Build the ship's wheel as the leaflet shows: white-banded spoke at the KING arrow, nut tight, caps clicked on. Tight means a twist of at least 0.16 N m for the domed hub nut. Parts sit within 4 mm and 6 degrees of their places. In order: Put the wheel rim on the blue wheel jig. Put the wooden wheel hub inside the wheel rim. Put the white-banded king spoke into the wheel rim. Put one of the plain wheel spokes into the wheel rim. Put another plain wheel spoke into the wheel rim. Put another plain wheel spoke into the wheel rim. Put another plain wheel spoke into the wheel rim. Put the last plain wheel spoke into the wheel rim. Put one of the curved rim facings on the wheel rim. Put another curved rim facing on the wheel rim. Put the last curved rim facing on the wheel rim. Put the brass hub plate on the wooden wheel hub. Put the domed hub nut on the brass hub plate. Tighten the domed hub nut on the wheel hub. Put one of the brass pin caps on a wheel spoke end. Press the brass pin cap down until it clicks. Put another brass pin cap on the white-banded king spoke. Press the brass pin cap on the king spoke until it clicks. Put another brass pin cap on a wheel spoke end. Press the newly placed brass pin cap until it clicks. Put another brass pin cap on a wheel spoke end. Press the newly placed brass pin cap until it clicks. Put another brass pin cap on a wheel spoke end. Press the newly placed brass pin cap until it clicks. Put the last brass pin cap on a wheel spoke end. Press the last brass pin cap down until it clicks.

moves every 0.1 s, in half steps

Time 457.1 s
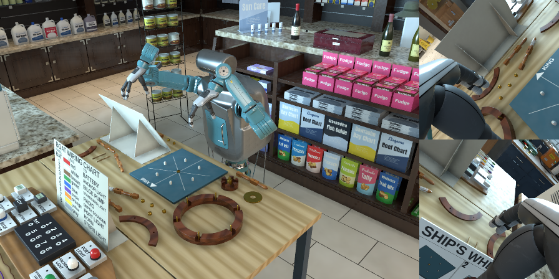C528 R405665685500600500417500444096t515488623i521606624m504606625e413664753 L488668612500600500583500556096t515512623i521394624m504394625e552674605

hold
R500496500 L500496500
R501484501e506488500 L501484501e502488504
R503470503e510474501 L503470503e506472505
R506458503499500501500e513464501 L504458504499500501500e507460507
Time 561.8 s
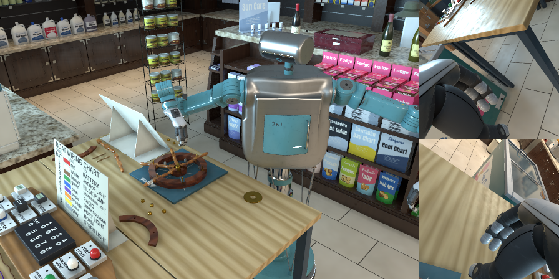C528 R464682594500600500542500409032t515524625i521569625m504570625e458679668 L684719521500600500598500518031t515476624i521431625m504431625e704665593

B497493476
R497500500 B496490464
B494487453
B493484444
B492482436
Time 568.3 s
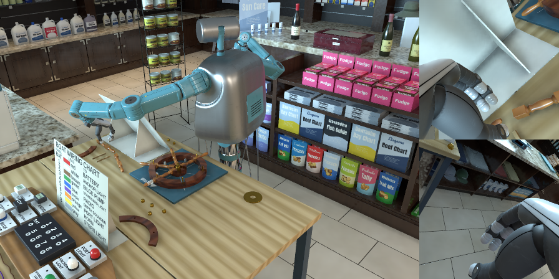C528 R528682841500600500400500505032t515524625i521569625m504570625e597679812 L363719669500600501425500434031t515476624i521431625m504431625e409664641

L578522462498558499500
L561542476498540499500
L533558488501520498500
L512554496501508498500e501512503
L503538499
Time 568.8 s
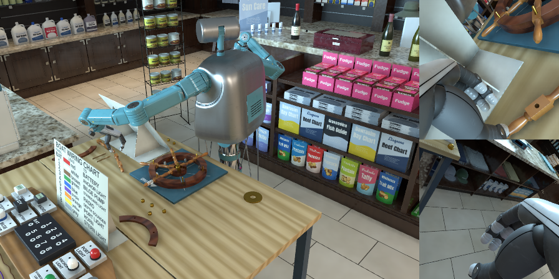C528 R528682841500600500400500505032t515524625i521569625m504570625e597679812 L375730663500600500408500460031t515476624i521431625m504431625e414668632

L499518502
hold
L500500500
hold
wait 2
L500518500
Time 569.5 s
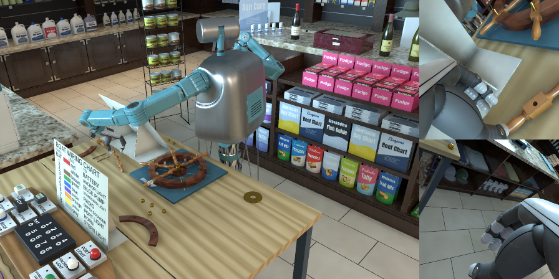C528 R528682841500600500400500505032t515524625i521569625m504570625e597679812 L375732663500600500408500460031t515476624i521431625m504431625e414668633

L499536502
L499546502
L499544502
L500538500
L500530500
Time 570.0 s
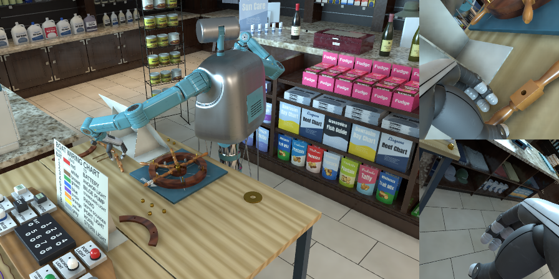C528 R528682841500600500400500505032t515524625i521569625m504570625e597679812 L375743663500600500408500460031t515476624i521431625m504431625e413673637

L500518500
hold
hold
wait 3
L498500499
hold
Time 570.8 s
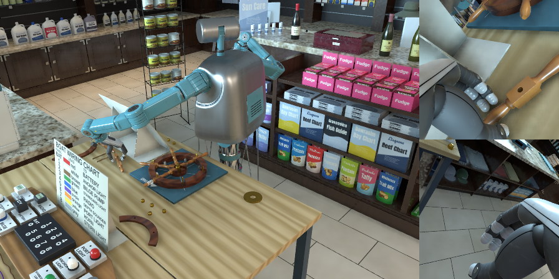C528 R528682841500600500400500505032t515524625i521569625m504570625e597679812 L375744663500600500408500460031t515476624i521431625m504431625e413674638

hold
hold
Lt500496500i500504500m500505500
hold
Li500504500m500505500
Lt500497500i500504500m500505500
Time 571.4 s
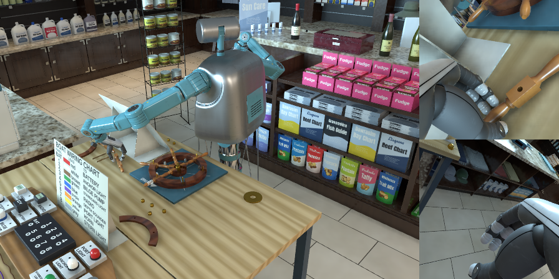C528 R528682841500600500400500505032t515524625i521569625m504570625e597679812 L375744663500600500408500460022t515472624i521435625m504436625e413674638

Li500504500m500505500
Lt500497500i500504500m500505500
Lt500497500i500504500m500505500
Lt500497500i500504500m500505500
Lt500501500i500504500m499500500
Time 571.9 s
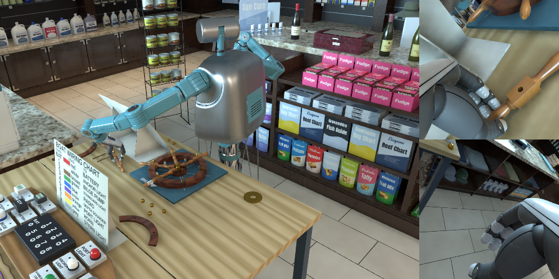C528 R528682841500600500400500505032t515524625i521569625m504570625e597679812 L375744663500600500408500460014t516470624i521440625m504442626e413674638

Li500505500
Lt500496499i500501499m500502499
Lt500491498i500503498m501504498
hold
Lt500494499i499502499m500503499
Lt500493498i499503499
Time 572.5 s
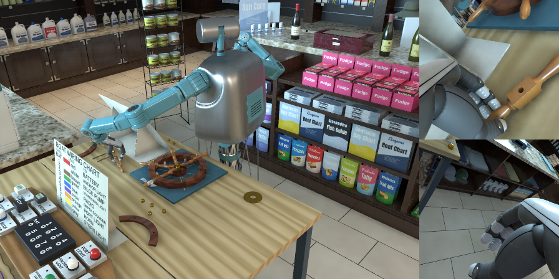C528 R528682841500600500400500505032t515524625i521569625m504570625e597679812 L375744663500600500408500460012t515469624i521442625m504443625e413674638

L500496500
L500484500t501493498
L500466500i500504499
L500444500
L501426498
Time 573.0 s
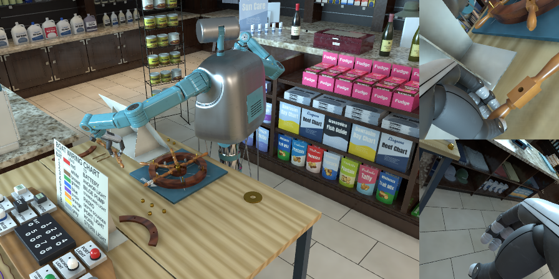C528 R528682841500600500400500505032t515524625i521569625m504570625e597679812 L375735663500600500408500460012t516469624i521442625m504443625e414671635

L501426498
L500436500t500492498
L499454502i500505498m500504498
L500470500
hold
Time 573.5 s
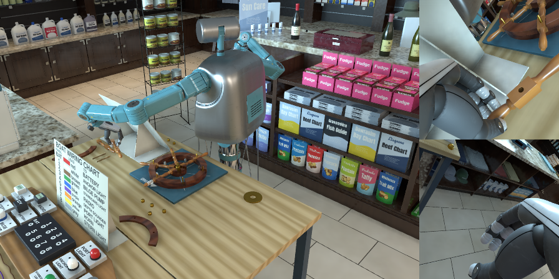C528 R528682841500600500400500505032t515524625i521569625m504570625e597679812 L375722663500600500408500460011t516469624i521442625m504443625e414666631

L500496500
hold
hold
hold
B498501503
B494502512
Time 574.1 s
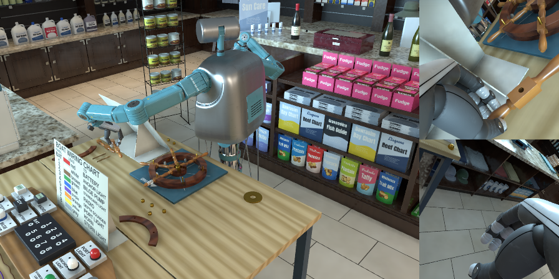C528 R527683841500600500400500505032t515524625i521569625m504570625e597679812 L375722662500600500409500460011t516469624i521442625m504443625e414665631

B487504524
B481506537
B475508548
B470510557
B466510565
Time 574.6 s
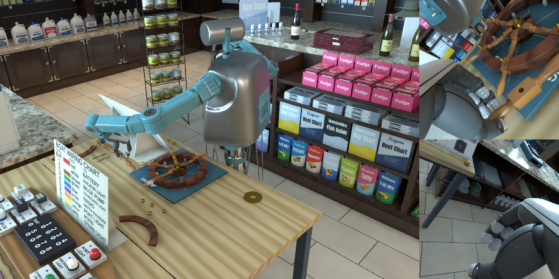C528 R514682830500600500401500487032t515524625i521569625m504570625e589679813 L395722627500600500417500444011t516469624i521442625m504443625e436665606

B463511570
B461511573
B460511574
B461511573
B464510569
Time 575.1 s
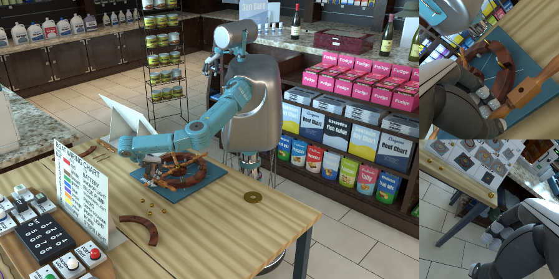C528 R497682807500600500408500460032t515524625i521569625m504570625e574679813 L440722579500600500436500423011t516469624i521442625m504443625e484665571

B467510563
B471509556
B476507546
B482505535
B488504523
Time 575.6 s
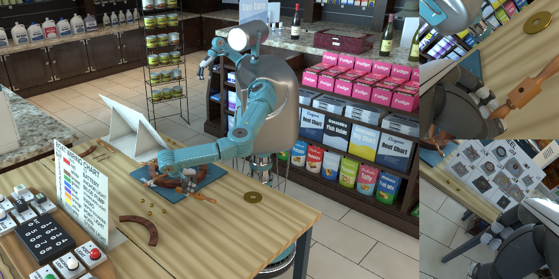C528 R490682791500600500417500444032t515524625i521569625m504570625e563679810 L475722557500600500451500413011t516469624i521442625m504443625e523665555

B495502511
hold
hold
hold
hold
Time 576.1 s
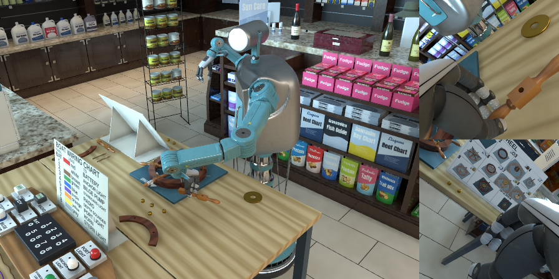C528 R489682790500600500418500443032t515524625i521569625m504570625e562679809 L476722556500600500451500413011t516469624i521442625m504443625e527665554

hold
hold
hold
E504500
E521501
E549503
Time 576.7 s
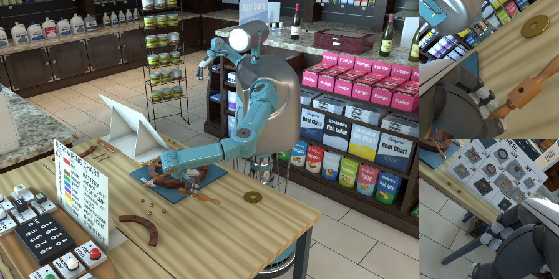C528 R489682790500600500418500443032t515524625i521569625m504570625e562679809 L476722556500600500451500413011t516469624i521442625m504443625e527665554

E581505
E611507
E634508
E647508
E650508
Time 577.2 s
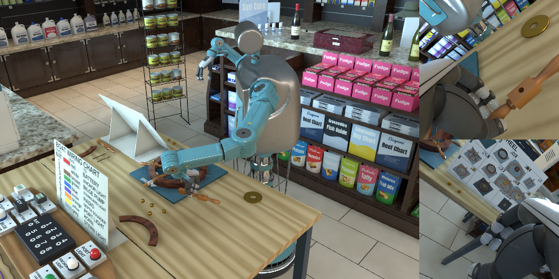C528 R489682790500600500418500443032t515524625i521569625m504570625e562679809 L476722556500600500451500413011t516469624i521442625m504443625e527665554

E643508
E625507
E599506
E566504
hold
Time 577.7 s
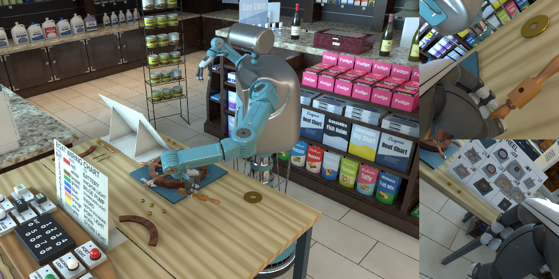C528 R489682790500600500418500443032t515524625i521569625m504570625e562679809 L476722556500600500451500413011t516469624i521442625m504443625e527665554

hold
Lt500491498i499503499
hold
hold
hold
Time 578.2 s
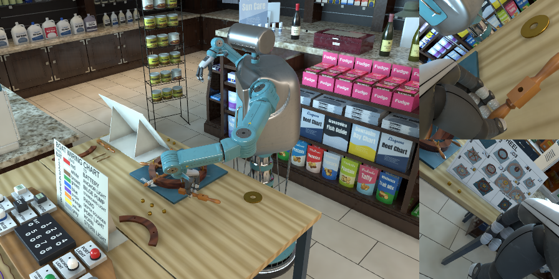C528 R489682790500600500418500443032t515524625i521569625m504570625e562679809 L476722556500600500451500413011t516469624i521441625m504443625e527665554

hold
L500498521500498500500
L499498544500496500500
L499496571500492500500
L497494591500490500500
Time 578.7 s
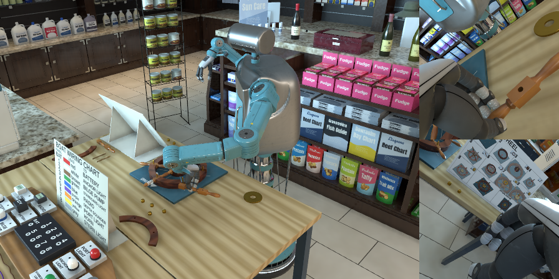C528 R489682790500600500418500443032t515524625i521569625m504570625e562679809 L476722567500600499455500411011t516468624i520441625m504443625e530666553

L498494602500490500500i500505499
L497494606503490500500t499490497m501505498
L496494608503488500500
L496494608503488500500e490506505
L496494608502490501500
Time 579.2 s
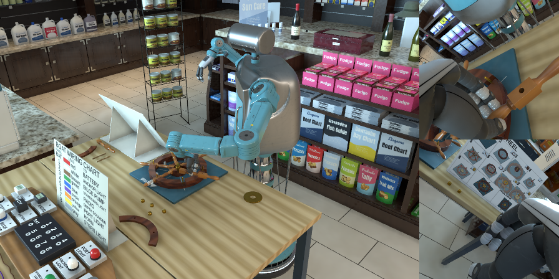C528 R489682790500600500418500443032t515524625i521569625m504570625e562679809 L475720595500600500464500407011t515468624i521442625m504443625e530667553

L496494608502490501500
L496496608503490500500
L497500604501490498500
L497512591500490500500
L498524572502492501500
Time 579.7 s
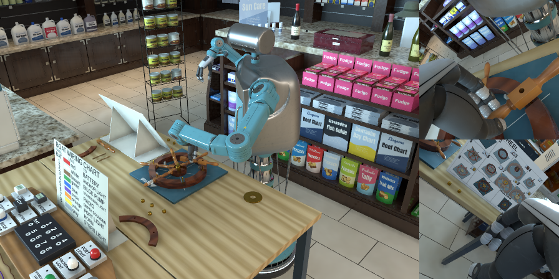C528 R489682790500600500418500443032t515524625i521569625m504570625e562679809 L474721619500600499472499404011t515468624i521442625m504443625e523673558

L500530540
L501528514
L499516502
L498506499
hold
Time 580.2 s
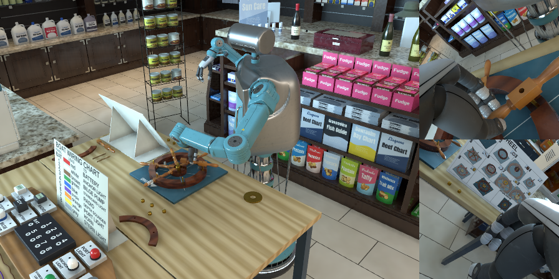C528 R489682790500600500418500443032t515524625i521569625m504570625e562679809 L474726624500600500473500404011t515468624i521442625m504443625e521676560

hold
hold
L502502501500500497500
L500504503501502493500
L498506506501504493500
L496508505501506493500
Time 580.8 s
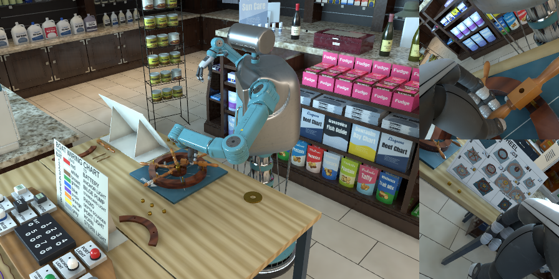C528 R489682790500600500418500443032t515524625i521569625m504570625e562679809 L474727625504600501471502404011t515468624i521442625m504443625e520677562

L497510503500504494500t501491497m500505498
L499510502
L500510500
L500510500e498496499
L500508500
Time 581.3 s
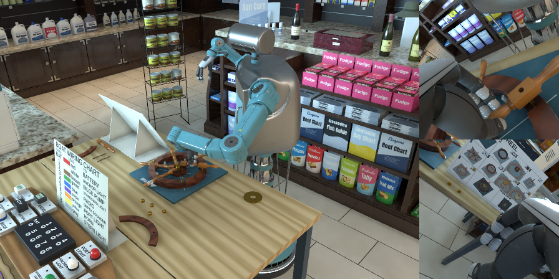C528 R489682790500600500418500443032t515524625i521569625m504570625e562679809 L474730625506600501470502405011t516468624i521442625m504443625e519678563

L500502500
hold
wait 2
L500502500501502498500
L500504500505504497500
L498506499
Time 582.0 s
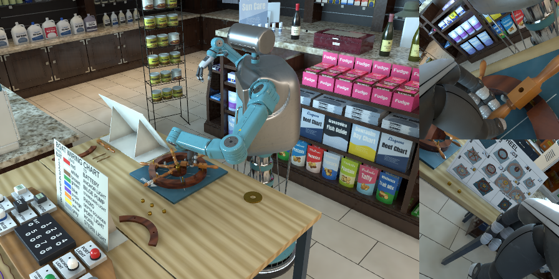C528 R489682790500600500418500443032t515524625i521569625m504570625e562679809 L474730625507600502469504405011t516468624i521442625m504443625e518678563

L498508499
L500510500
L500510500
L500508500
L500508500
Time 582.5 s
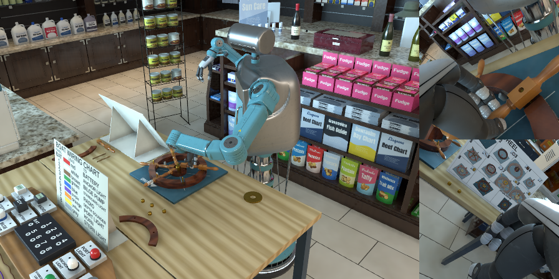C528 R489682790500600500418500443032t515524625i521569625m504570625e562679809 L474733625507600503469505405011t516468624i521442625m504443625e518679564

L500508500
hold
hold
hold
L500502500
L500506500498502499500
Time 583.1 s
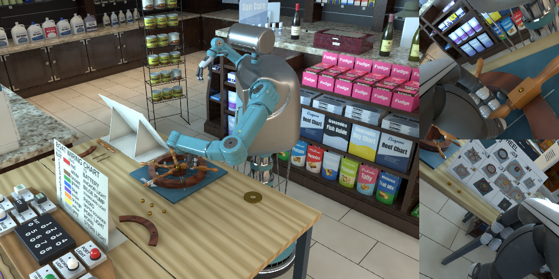C528 R489682790500600500418500443032t515524625i521569625m504570625e562679809 L474734625507600503469505405011t516468624i521442625m504443625e518680564

L502508501
L499508502
L500510500
L500510500
L500510500
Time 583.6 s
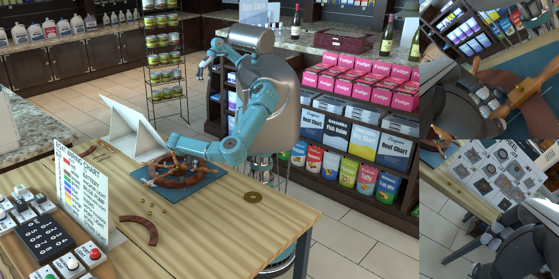C528 R489682790500600500418500443032t515524625i521569625m504570625e562679809 L474736625508600502468505405011t516468624i521442625m504443625e518681565

L500510500
L500506500
L500502500
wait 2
Lt500495499i500503499m500502499
Lt499500500i500501500m500501500
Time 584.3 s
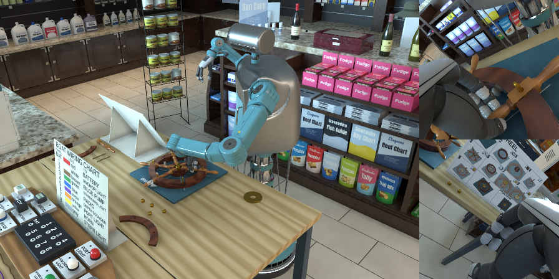C528 R489682790500600500418500443032t515524625i521569625m504570625e562679809 L474738625508600502468505405011t516469624i521442625m504443625e518681565

Lt500501500i500499500m500499500
Lt500501500i500498500m500498500
Lt500502500i500497500m500497500
Lt500503500i500497500m500497500
Lt500507500i500491500m500490500
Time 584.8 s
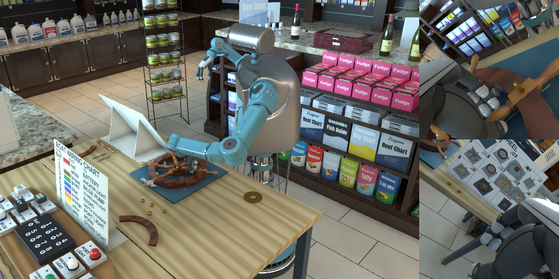C528 R489682790500600500418500443032t515524625i521569625m504570625e562679809 L474738625508600502468505405019t515473624i521438625m504439625e518681565

Lt500505500
Lt500502500m500493500
hold
hold
L500498500
L500486500
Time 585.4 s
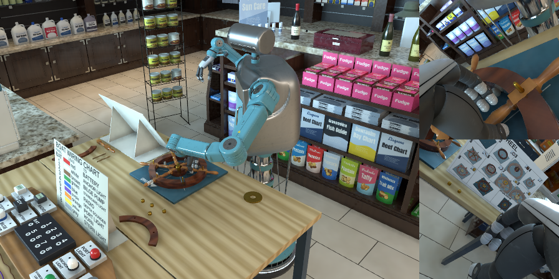C528 R489682790500600500418500443032t515524625i521569625m504570625e562679809 L474737625508600502468505405030t515476624i521431625m504430625e518681565

L500468500
L496442502500496500500
L487418502500488500500
L475410502500472500500
L458416503500454503500
